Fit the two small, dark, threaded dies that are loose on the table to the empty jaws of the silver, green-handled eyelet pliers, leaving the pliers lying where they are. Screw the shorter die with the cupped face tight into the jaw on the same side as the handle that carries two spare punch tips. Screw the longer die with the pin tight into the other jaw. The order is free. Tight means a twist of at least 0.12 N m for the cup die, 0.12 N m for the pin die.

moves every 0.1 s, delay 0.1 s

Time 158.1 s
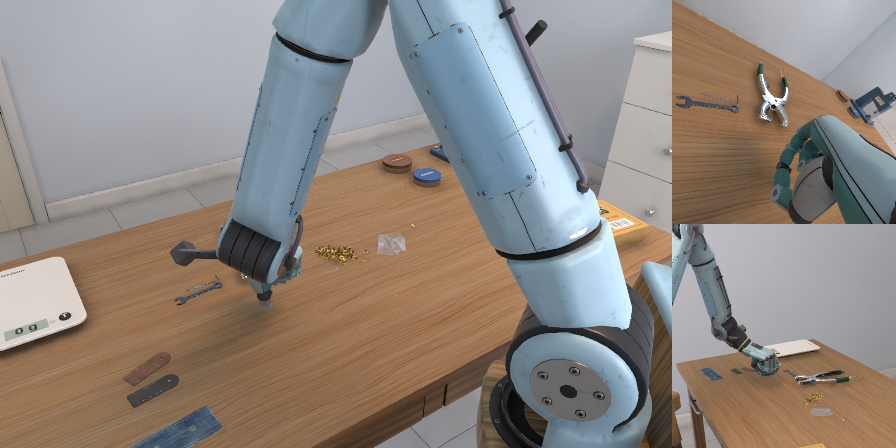C531 R472638428500599517498483599000t518535606i519556608m506544565r490543557l478542552e512506377

R498499534505477501500
R498499533505476501500
R498499534505476502500
R498499533505476503500
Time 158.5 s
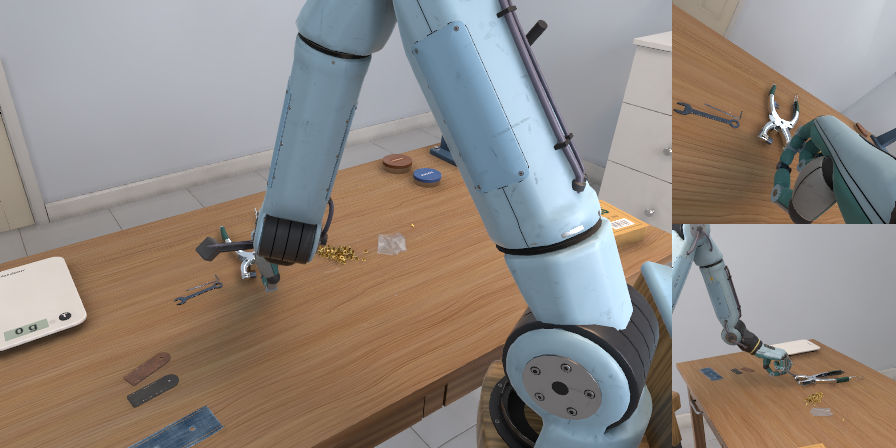C531 R471638439495598521473478594000t518535606i519556608m506544565r490543557l478542552e515506383

R498499530504479503500
R499499525503483502500
R499498517502488502500
R500498509
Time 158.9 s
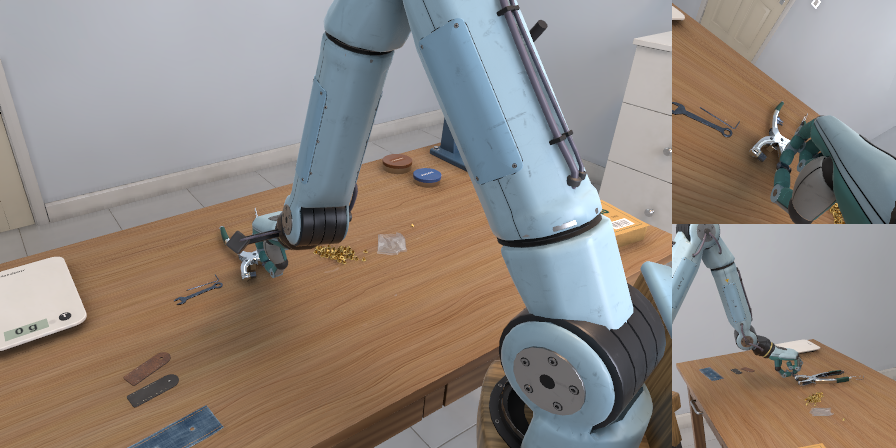C531 R470639449488597523454474585000t518535606i519556608m506544565r490543557l478542552e520508392

R500498503501497501500
hold
hold
R500501501
R499503502501501500500
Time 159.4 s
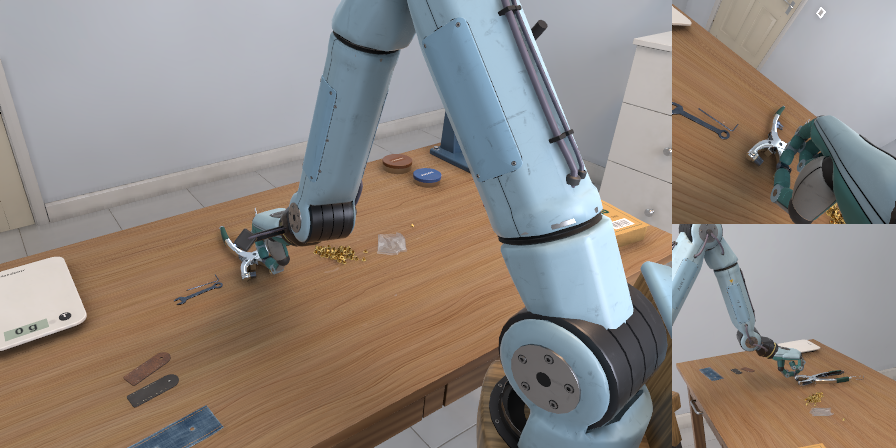C531 R469638450486596523450473582000t518535606i519556608m506544565r490543557l478542552e521508395

R497505503502501501500
R496507504
R496509504t501504499i500496497
R497509504
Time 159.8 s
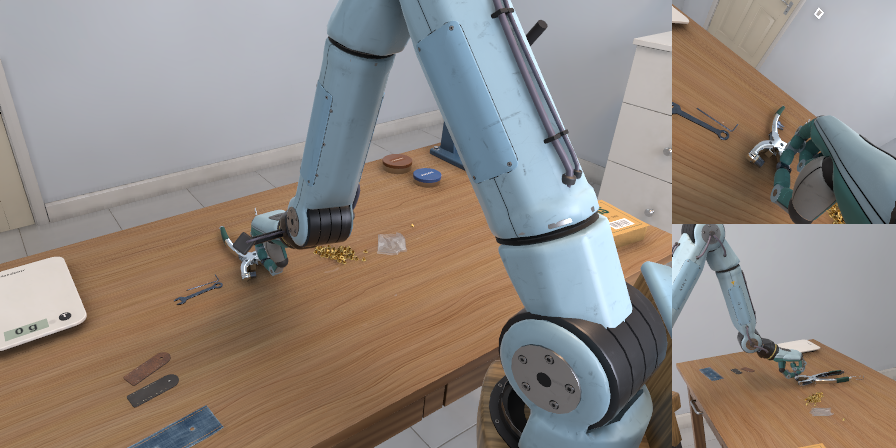C531 R469640451485596525451471582000t518535606i519556608m506544565r490543557l478542552e519510397

R498510503501500500500
R499511502
R500510501
R500509500
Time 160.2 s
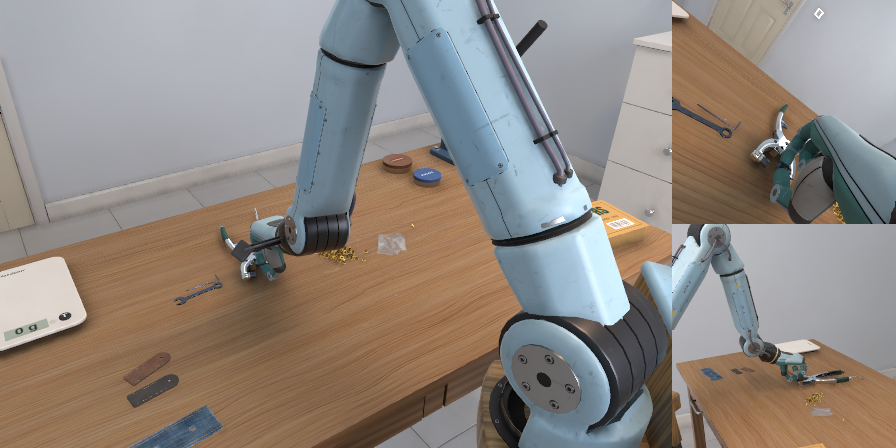C531 R468644453485596525451471582000t518535606i519556607m506544565r490543557l478542552e517513400

hold
hold
R501500499
R502499500
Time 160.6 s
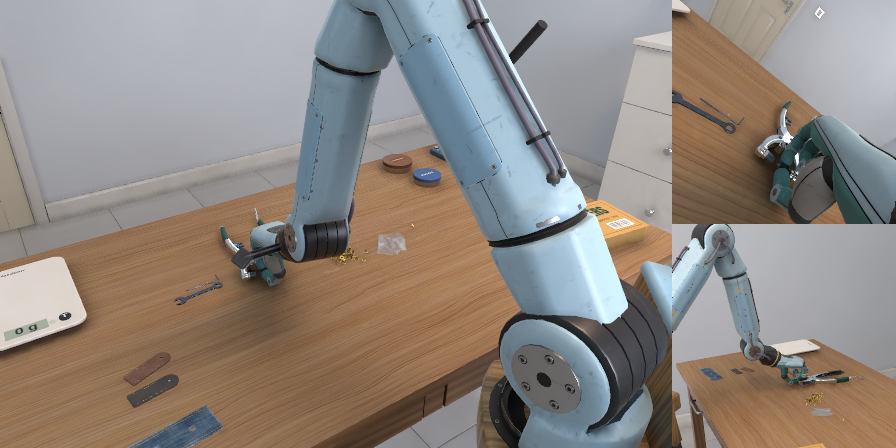C531 R467646453485596526451471582000t518535606i519556607m506544565r490543557l478542552e515515401

R503499500
hold
R502499500
R502500500
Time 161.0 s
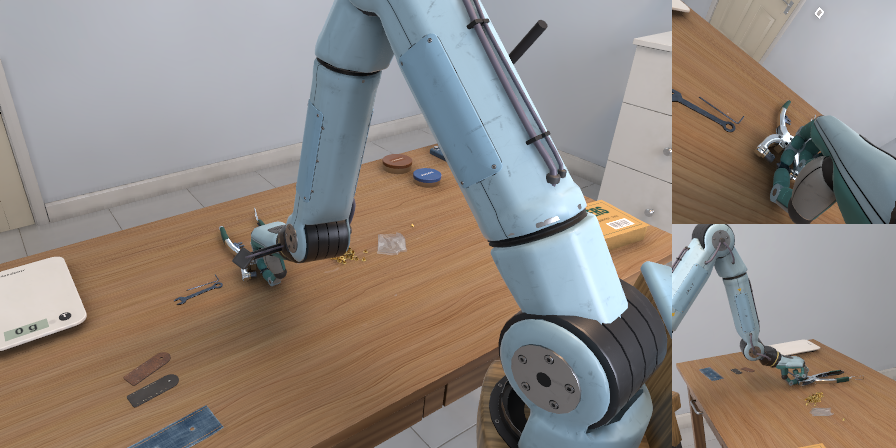C531 R468646453485596526451471582000t518535606i519556607m506544565r490543557l478542552e515515402

hold
hold
R501500500
hold
